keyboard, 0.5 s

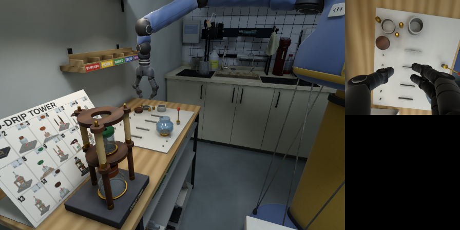R -153 335 1040, 0 100 1, 96 0 -29, 42, tips 0 -33 176, 15 32 178, -15 32 178. Base. Camera 492, 0 40 91, 100 -1 0

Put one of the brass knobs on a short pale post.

> a1 f48 w92
